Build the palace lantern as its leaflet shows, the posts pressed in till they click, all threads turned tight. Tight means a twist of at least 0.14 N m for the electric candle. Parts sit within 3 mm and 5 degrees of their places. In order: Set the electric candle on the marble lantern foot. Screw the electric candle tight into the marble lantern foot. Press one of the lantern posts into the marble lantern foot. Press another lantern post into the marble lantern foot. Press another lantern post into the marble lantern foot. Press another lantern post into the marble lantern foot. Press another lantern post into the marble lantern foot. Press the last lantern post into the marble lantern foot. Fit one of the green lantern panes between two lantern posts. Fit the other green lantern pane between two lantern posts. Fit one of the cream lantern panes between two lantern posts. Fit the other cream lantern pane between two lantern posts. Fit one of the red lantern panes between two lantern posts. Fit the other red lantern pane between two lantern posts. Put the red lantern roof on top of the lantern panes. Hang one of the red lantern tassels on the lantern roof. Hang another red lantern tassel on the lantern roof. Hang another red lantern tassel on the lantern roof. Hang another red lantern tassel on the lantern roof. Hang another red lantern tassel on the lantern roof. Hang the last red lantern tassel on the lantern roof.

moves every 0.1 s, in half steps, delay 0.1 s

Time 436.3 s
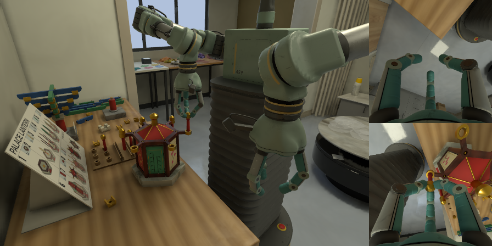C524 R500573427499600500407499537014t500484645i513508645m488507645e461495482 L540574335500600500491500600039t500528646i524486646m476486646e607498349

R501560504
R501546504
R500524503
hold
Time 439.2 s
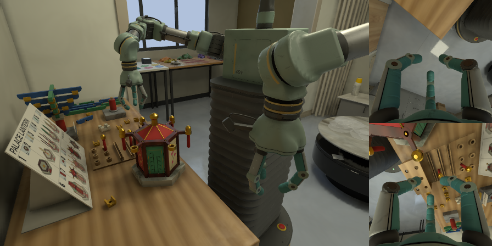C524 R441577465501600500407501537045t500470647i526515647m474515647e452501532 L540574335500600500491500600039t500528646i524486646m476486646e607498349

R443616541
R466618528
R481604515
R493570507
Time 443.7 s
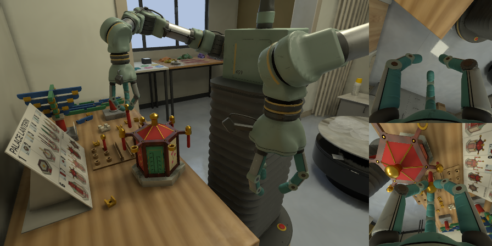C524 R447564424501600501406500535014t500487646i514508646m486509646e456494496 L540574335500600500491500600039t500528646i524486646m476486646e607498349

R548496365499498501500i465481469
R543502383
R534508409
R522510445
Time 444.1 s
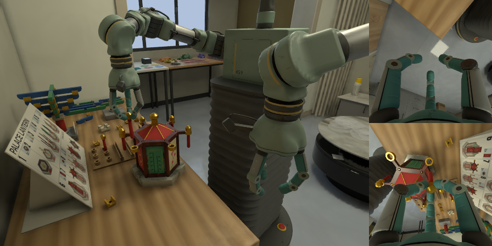C524 R454564403500600501406500534014t500487646i514508646m486509646e465496475 L540574335500600500491500600039t500528646i524486646m476486646e607498349

hold
hold
hold
hold
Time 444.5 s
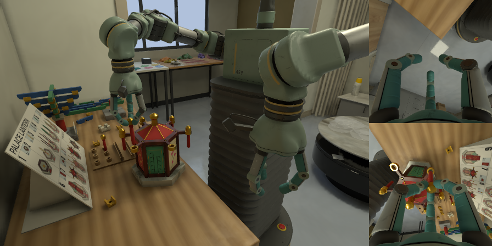C524 R456565398500600501406500534014t500487646i514508646m486509646e469499467 L540574335500600500491500600039t500528646i524486646m476486646e607498349

hold
hold
hold
R500498506
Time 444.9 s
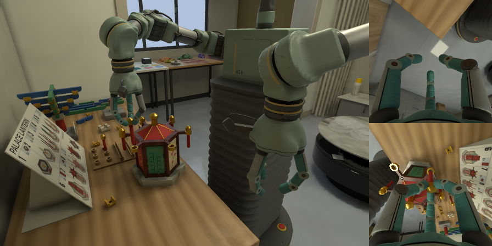C524 R456565398500600501406500534014t500487646i514508646m486509646e469499467 L540574335500600500491500600039t500528646i524486646m476486646e607498349

hold
hold
R500500506501500501500
R503504506504500504500
R503506506
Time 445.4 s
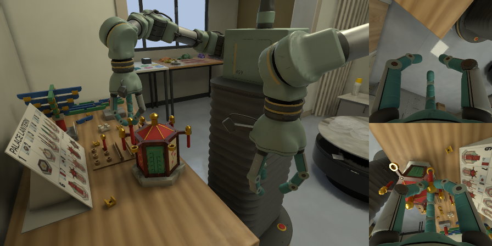C524 R456565398500600501406500534014t500487646i514508646m486509646e469499467 L540574335500600500491500600039t500528646i524486646m476486646e607498349

R504508504
R503512503
R501518504
R501524504t500527482i464482470m535479468
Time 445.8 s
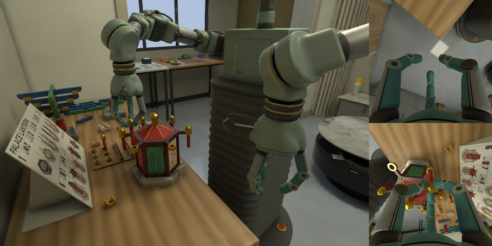C524 R456567398498600503406497534014t500487646i514508646m486509646e469499467 L540574335500600500491500600039t500528646i524486646m476486646e607498349

R501530504
R501544504
R501560504
R501572504501500501500
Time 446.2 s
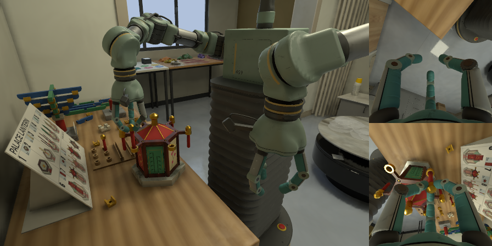C524 R456571398498600503406497534014t500487646i513508646m486508646e469502466 L540574335500600500491500600039t500528646i524486646m476486646e607498349

R501572504
R501560504
R501544504
R501524504
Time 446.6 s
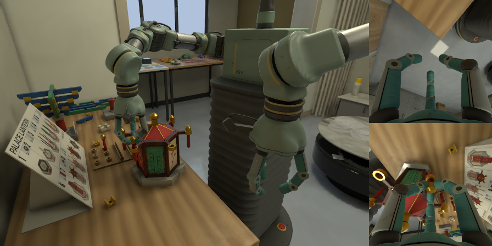C524 R456583398498600503406497534014t500487646i513508646m486508646e468509465 L540574335500600500491500600039t500528646i524486646m476486646e607498349

hold
hold
hold
Rt500515492i480489488m521488487
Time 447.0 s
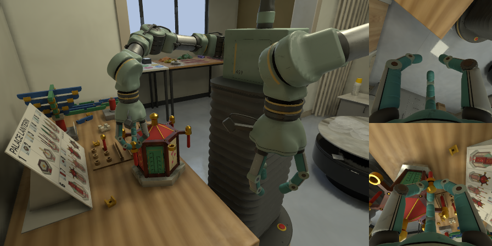C524 R456586398497600503406496534014t500487646i513508646m486508646e467511465 L540574335500600500491500600039t500528646i524486646m476486646e607498349

R501498504t500501500i499500500m501500500
R501496504t500499500i501501500m499501500
Rt500498500i502501500m498501500
R501490504t500497499i502501499m498501499
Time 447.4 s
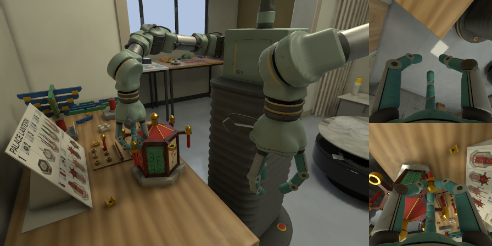C524 R456586398497600503406496534019t500485647i516509647m484510647e467511465 L540574335500600500491500600039t500528646i524486646m476486646e607498349

R500482506t500491499i506504499m494503499
R497458508497502500500t500485500i511506500m489506500
R490438515497504500500t500488500i509505500m491505500
R468436542497510500500t500494501
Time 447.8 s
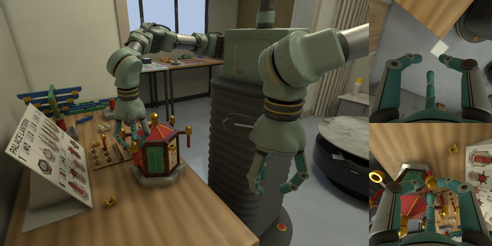C524 R456583399497600503406497535037t500473646i523513646m477514646e467509466 L540574335500600500491500600039t500528646i524486646m476486646e607498349

R444448571500514500500i502501500m498501500
R425470598500516500500
R415484610499518499500
R410494614499518499500
